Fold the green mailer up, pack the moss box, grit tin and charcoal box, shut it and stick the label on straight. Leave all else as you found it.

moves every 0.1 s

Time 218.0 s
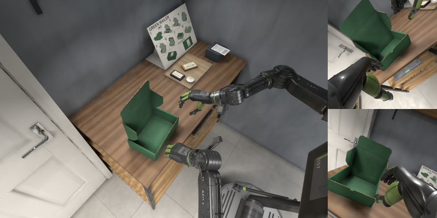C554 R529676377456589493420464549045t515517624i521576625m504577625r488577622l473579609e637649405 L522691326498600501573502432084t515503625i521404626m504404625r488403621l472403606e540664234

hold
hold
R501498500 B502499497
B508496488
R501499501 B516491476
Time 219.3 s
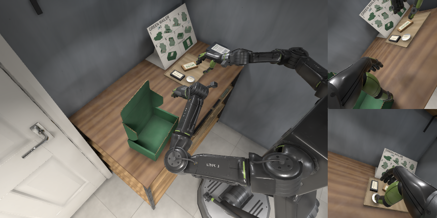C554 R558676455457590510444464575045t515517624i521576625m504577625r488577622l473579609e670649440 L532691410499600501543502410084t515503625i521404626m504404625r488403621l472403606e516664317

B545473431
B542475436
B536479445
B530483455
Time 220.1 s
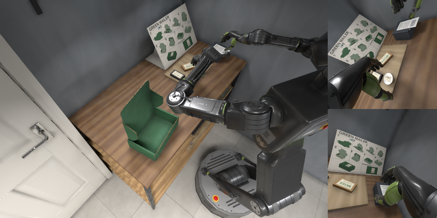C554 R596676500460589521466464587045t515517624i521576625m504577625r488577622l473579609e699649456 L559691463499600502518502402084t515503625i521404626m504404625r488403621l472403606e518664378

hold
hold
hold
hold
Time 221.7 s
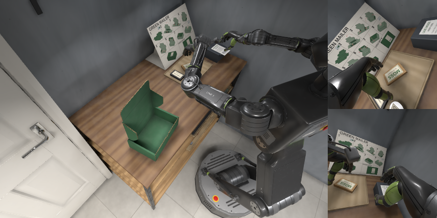C554 R595676499461589521466464587045t515517624i521576625m504577625r488577622l473579609e699649456 L551697498501600499535499406084t515503625i521404626m504404625r488403621l472403606e538659401

L493502529501495501500
L497500512
hold
hold
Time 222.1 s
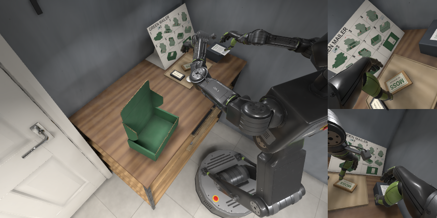C554 R596676500461589521466464587045t515517624i521576625m504577625r488577622l473579609e699649456 L549698506500600499539499408084t515503625i521404626m504404625r488403621l472403606e546656407

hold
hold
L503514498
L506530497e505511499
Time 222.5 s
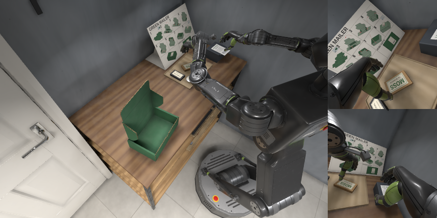C554 R595676499461589521466464587045t515517624i521576625m504577625r488577622l473579609e699649456 L549700506500600500539500408084t515503625i521404626m504404625r488403621l472403606e546657406

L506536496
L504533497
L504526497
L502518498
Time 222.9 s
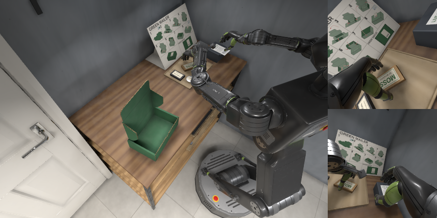C554 R595676500461589521466464587045t515517624i521576625m504577625r488577622l473579609e699649456 L552715505500600500539500408084t515503625i521404626m504404625r488403621l472403606e548663406

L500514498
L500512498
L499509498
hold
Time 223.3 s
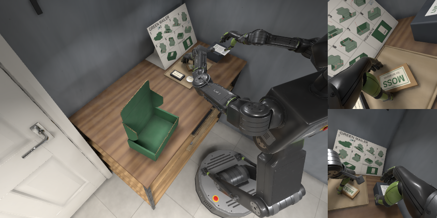C554 R595676500461589521466464587045t515517624i521576625m504577625r488577622l473579609e699649456 L552721505500600500539500408085t515504625i521404626m504404625r488403621l472403606e550664406

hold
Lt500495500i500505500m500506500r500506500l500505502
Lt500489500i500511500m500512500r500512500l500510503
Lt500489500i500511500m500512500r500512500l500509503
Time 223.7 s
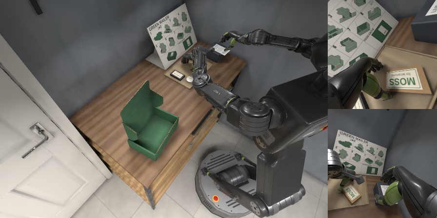C554 R595676499461589521466464587045t515517624i521576625m504577625r488577622l473579609e699649456 L552720505500600500539500408073t515498625i521409626m504410625r488410622l472408608e550664406

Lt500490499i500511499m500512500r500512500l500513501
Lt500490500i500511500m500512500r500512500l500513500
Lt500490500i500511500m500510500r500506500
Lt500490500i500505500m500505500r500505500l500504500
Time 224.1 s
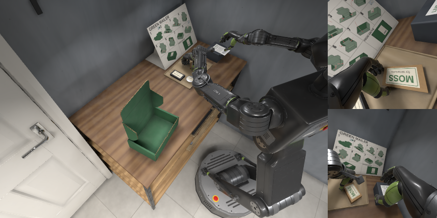C554 R595676500461589521466464587045t515517624i521576625m504577625r488577622l473579609e699649456 L552721505500600500539500408045t515485625i521424626m504425625r488424622l472424609e550664406

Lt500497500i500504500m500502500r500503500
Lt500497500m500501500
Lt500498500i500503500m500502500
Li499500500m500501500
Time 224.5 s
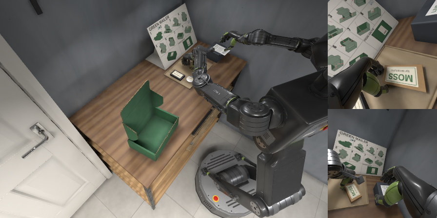C554 R595676500461589521466464587045t515517624i521576625m504577625r488577622l473579609e699649456 L552721505500600500539500408037t515480625i521428625m504428625r488427622l472425609e550664406

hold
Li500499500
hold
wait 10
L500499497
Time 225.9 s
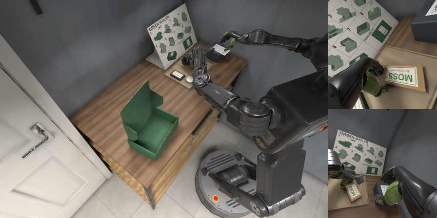C554 R595676500461589521466464587045t515517624i521576625m504577625r488577622l473579609e699649456 L552720505500600500539500408036t515479624i521428625m504428625r488427622l472425609e550664406

hold
hold
hold
L500494498t500512500i500488500m500488500r500489500l500488500
L500489498t500522500i500478500m500479501r500479500l500480498
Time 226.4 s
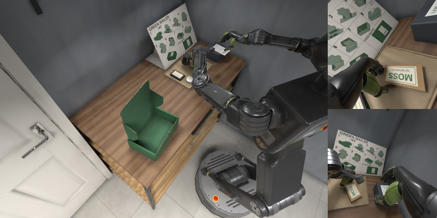C554 R595676500461589521466464587045t515517624i521576625m504577625r488577622l473579609e699649456 L552719505500600500539500408049t515485625i521420626m504421625r488420622l472417610e549665405

L500486498m500480500r500481500
L500487498
L500488498l500498499
L501488499500501500500
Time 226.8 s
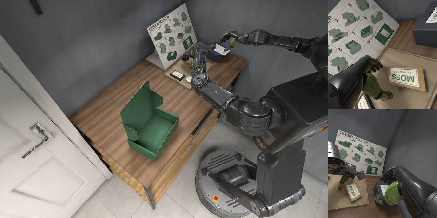C554 R595676499461589521466464587045t515517624i521576625m504577625r488577622l473579609e699649456 L552714505500600500539500408080t515501624i521406625m504405625r488406622l473406608e548663405

L505489499500505500500
L509492499500510500500
L512494498500514500500
L514495498500516500500
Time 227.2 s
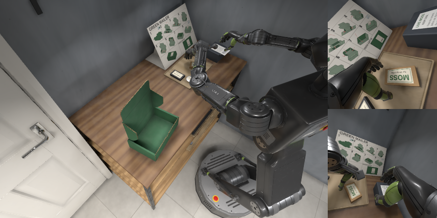C554 R595676500461589521466464587045t515517624i521576625m504577625r488577622l473579609e699649456 L556711505500600500524500403080t515501624i521406625m504405625r488406622l473407608e546662405

L515494499500517500500
L515494499500517499500
L515494498500517499500
L515495498500517500500
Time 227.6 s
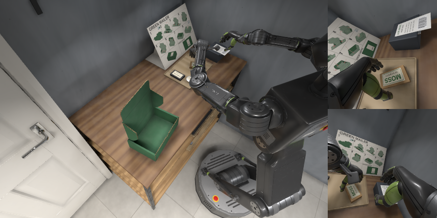C554 R595676500461589521466464587045t515517624i521576625m504577625r488577622l473579609e699649456 L563709505500600500497500400080t515501624i521406625m504405625r488406622l473407608e546662405

L515495499500517500500
L513495499500516500500
L508496498500510500500e503493504
L503498498e502495503
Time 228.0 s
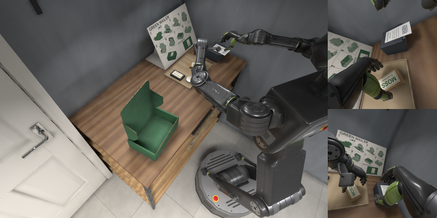C554 R595676500461589521466464587045t515517624i521576625m504577625r488577622l473579609e699649456 L567708505500600500479500402080t515501624i521406625m504405625r488406622l473407608e548661406

hold
hold
L500511498
L500523498
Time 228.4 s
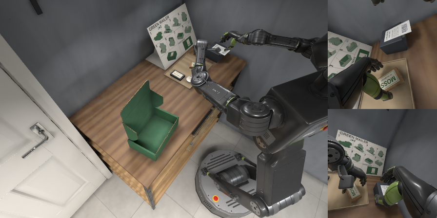C554 R595676499461589521466464587045t515517624i521576625m504577625r488577622l473579609e699649456 L567712505500600500479500402080t515501624i521406625m504405625r488406622l473407608e548661406

L500523498
L499515498
L499511498
L500511498
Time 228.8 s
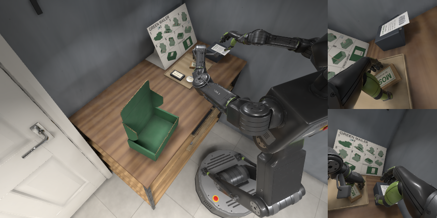C554 R595676500461589521466464587045t515517624i521576625m504577625r488577622l473579609e699649456 L567719505500600500479500402080t515501624i521406625m504405625r488406622l473407608e551664406

L501506498
L500501498
hold
Lt500488500i500511500m500512500r500511500l500513501
Li500512500
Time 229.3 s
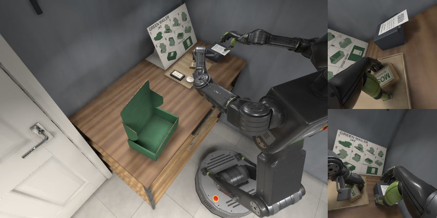C554 R595676500461589521466464587045t515517624i521576625m504577625r488577622l473579609e699649456 L567721505500600500479500402075t515498625i521409626m504408625r488408622l473410609e551665406

Lt500489500i500511500m500512500r500511500l500512500
Lt500490500i500511500m500512500r500512500
Lt500490500i500512500m500512500r500512500l500506500
Lt500498500i500500499m500499500r500500499l500500501
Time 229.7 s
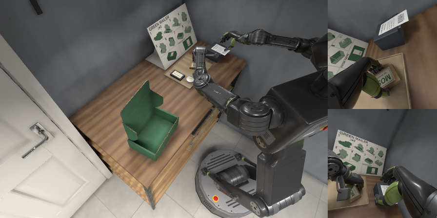C554 R595676500461589521466464587045t515517624i521576625m504577625r488577622l473579609e699649456 L567720505500600500479500402053t515490625i521422626m504422626r488422622l473423609e551665406

Lt500489499i500501499m500498499r500501499l500498500
Lt500481498i500503499m500499499
Lt500482498i500507500m500503499r500501500
Lt499481497i500511499m500507499l500503500
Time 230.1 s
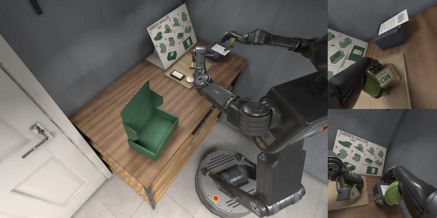C554 R595676500461589521466464587045t515517624i521576625m504577625r488577622l473579609e699649456 L567721505500600500479500402053t516487625i521419625m504419625r487420622l473421609e551665406

hold
hold
hold
hold
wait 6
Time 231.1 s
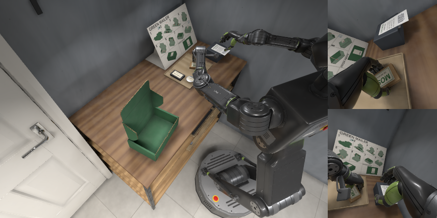C554 R595676500461589521466464587045t515517624i521576625m504577625r488577622l473579609e699649456 L567721505500600500479500402052t515487624i521420625m504420625r487420622l473424609e551665406

L500489498
L500478498
L500463498
L501453498
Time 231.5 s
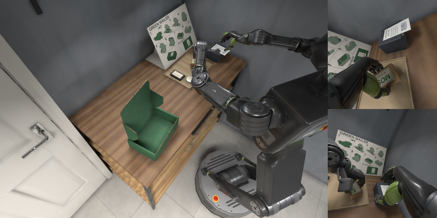C554 R595676500461589521466464587045t515517624i521576625m504577625r488577622l473579609e699649456 L567709505500600501479501402052t515487624i521420625m504420625r487420622l473425609e549663406

L501446499
L501450495499499499500
L498469481499493499500e479492490
L496490465500487500500
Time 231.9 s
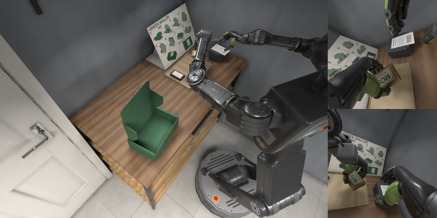C554 R596676500460589521466464587045t515517624i521576625m504577625r488577622l473579609e699649456 L566693500500600500486500401052t515487624i521420625m504420625r487420622l473425609e542656405

L493501455500485500500
L489502447499486499500
L486501442499487499500
L483501440499488500500
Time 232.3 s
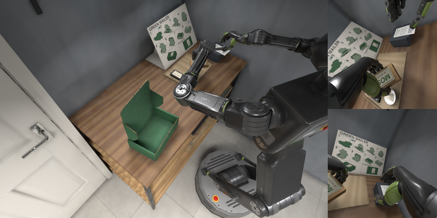C554 R595676499461589521466464587045t515517624i521576625m504577625r488577622l473579609e699649456 L561693477500600501507501400052t515487624i521420625m504420625r487420622l473425609e526663389

L480501441499489500500
L478501442499490499500
L478500442499490499500
L477500442498491500500
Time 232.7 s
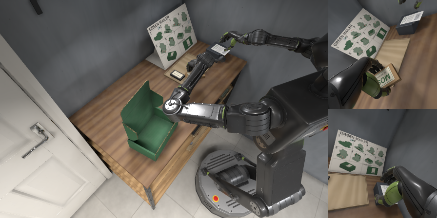C554 R595676499461589521466464587045t515517624i521576625m504577625r488577622l473579609e699649456 L551693452500600501523501403052t515487624i521420625m504420625r487420622l473425609e514665369

L475500442498491500500e478489449
L475500443499491500500
L474499443499491500500
L473499444499491499500
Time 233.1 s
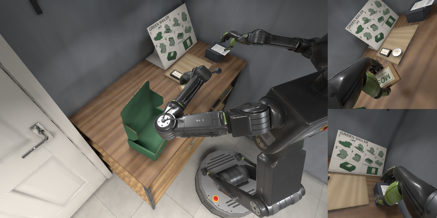C554 R595676499461589521466464587045t515517624i521576625m504577625r488577622l473579609e699649456 L539693427500600501536501407052t515487624i521420625m504420625r487420622l473425609e505659344

L472499444499491499500
L472499444500491500500
L471498444500491500500
L471498445500491500500
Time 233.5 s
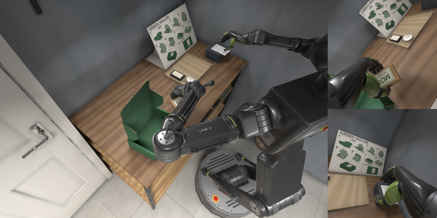C554 R595676499461589521466464587045t515517624i521576625m504577625r488577622l473579609e699649456 L526693403500600501548501412052t515487624i521420625m504420625r487420622l473425609e505637315

L470498446500491500500e528431448
L469497446500490500500e536439456
L468497447500489500500e538449463
L467498447500488500500
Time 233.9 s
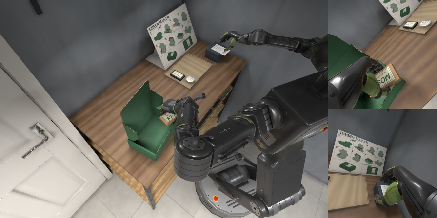C554 R595676499461589521466464587045t515517624i521576625m504577625r488577622l473579609e699649456 L513693381501600501561500421052t515487624i521420625m504420625r487420622l473425609e520610294

L465498449500487501500
L465499453499485501500
L465498459499483500500
L466498469500479500500
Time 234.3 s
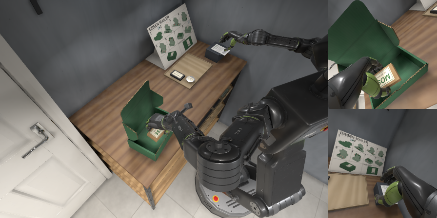C554 R595676499461589521466464587045t515517624i521576625m504577625r488577622l473579609e698649456 L497693362501600500578500438052t515487624i521420625m504420625r487420622l473425609e532600287

L471499479500479500500
L485499490500488500500
L497498497499496501500
hold
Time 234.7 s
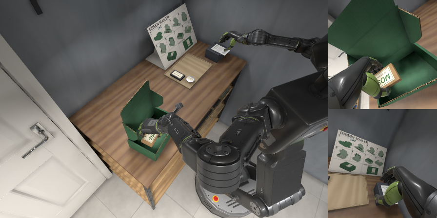C554 R595676499461589521466464587045t515517624i521576625m504577625r488577622l473579609e698649456 L490694358500600500587500451052t515487624i521420625m504420625r487420622l473425609e533601286

hold
L498512502
L494527505
L493533505
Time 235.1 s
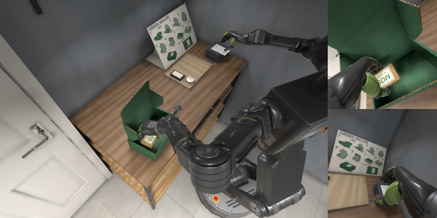C554 R595676499461589521466464587045t515517624i521576625m504577625r488577622l473579609e698649456 L489701360500600500587500451052t515487624i521420625m504420625r487420622l473425609e528606287

L495532503
L499531501
L501530500500501500500
L502524499
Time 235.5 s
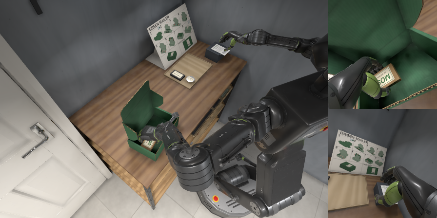C554 R595676499461589521466464587045t515517624i521576625m504577625r488577622l473579609e699649456 L487715361500600500587500450052t515487624i521420625m504420625r487420622l473425609e521616290

L501517499
L501513500
L501511500t499486498i499508499m501505499r501502500
L502505499t500495500i500503500m500502500r500501500
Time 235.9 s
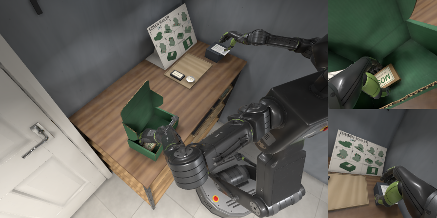C554 R595676499461589521466464587045t515517624i521576625m504577625r488577622l473579609e699649456 L487721361500600500587500450053t515488624i521420625m504420625r488420622l473425609e519620292

L502500499t500501500i500499500m500499500r500499500l500499500
Lt500503500i500497500m500497500r500497500l500496500
Lt500504500i500495500m500495500r500494500l500494500
Lt500509500i500489500m500490500r500490500l500484499
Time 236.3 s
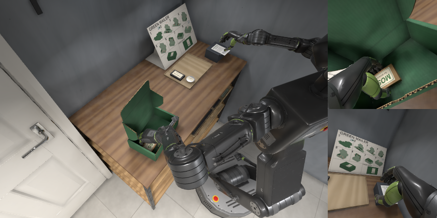C554 R595676499461589521466464587045t515517624i521576625m504577625r488577622l473579609e699649456 L488721361500600500587500450061t515492624i521416625m504416625r488415622l472419609e519620292

Lt500507500i500492500m500492500
Lt500504500
hold
hold
hold
Lt500499500
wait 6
L501499500
hold
hold
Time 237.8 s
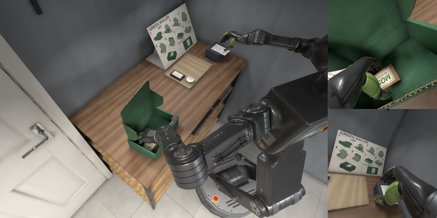C554 R595676499461589521466464587045t515517624i521576625m504577625r488577622l473579609e699649456 L488721361500600500587500450073t515497624i521409625m504409625r488409622l473408608e518620292

L502487500
L502475500
L503466499
L505463498
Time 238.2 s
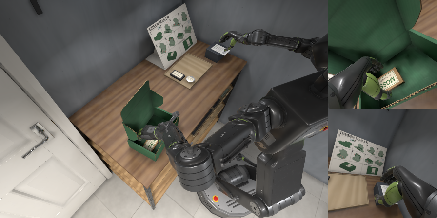C554 R595676499461589521466464587045t515517624i521576625m504577625r488577622l473579609e699649456 L488710361500600500587500450073t515497624i521409625m504409625r488409622l473408608e522615289

L507461496
L509461495
L513461493501499500500
L516465492e528475489
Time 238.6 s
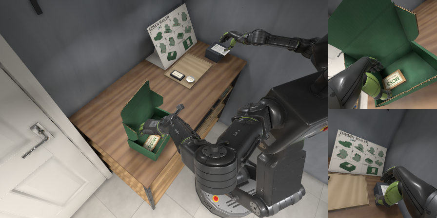C554 R595676499461589521466464587045t515517624i521576625m504577625r488577622l473579609e699649456 L492694358500600500587500451073t515497624i521409625m504409625r488408622l473408608e531603286

L511478495
L504492498
L501499500
hold
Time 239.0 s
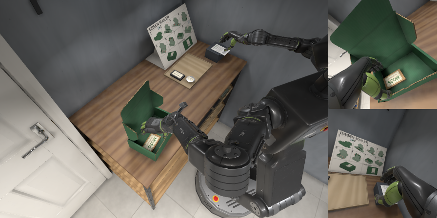C554 R595676499461589521466464587045t515517624i521576625m504577625r488577622l473579609e698649456 L494691357500600500587500451073t515497624i521409625m504409625r488408622l473408608e536599284

B499499500
B492495500
B480486500
B468478501
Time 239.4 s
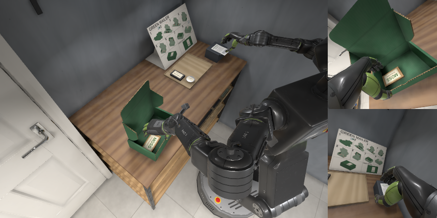C554 R599677496461590521465465587045t515517624i521576625m504577625r488577622l473579609e703649453 L499692354501600500587499451073t515497624i521409625m504409625r488408622l473408608e540599281

B462474501
B464476501
B473481500
L494503504 B487491500
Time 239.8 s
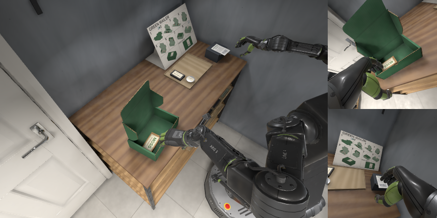C554 R617675485460589522466463587045t515517624i521576625m504577625r488577622l473579609e717649444 L516690342499600501587501451073t515497624i521409625m504409625r488409622l473408608e555599271

hold
hold
hold
hold
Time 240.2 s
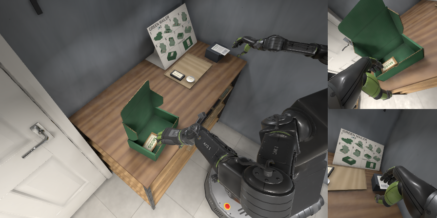C554 R613677487461590521465465587045t515517624i521576625m504577625r488577622l473579609e717649443 L512692345501600500587499451073t515497624i521409625m504409625r488408622l473408608e555599271

hold
hold
hold
hold
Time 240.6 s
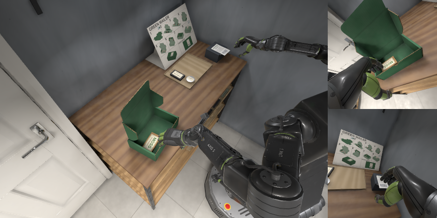C554 R615676486461589521466464587045t515517624i521576625m504577625r488577622l473579609e718649443 L514691344500600500587500451073t515497624i521409625m504409625r488408622l473408608e556599271

hold
L507501525500507500500t500504500i500496500m500496500r500496500l500496498
L515501550500515500500t500506500i500495500m500495500r500495500l500494498
L518502560500518500500
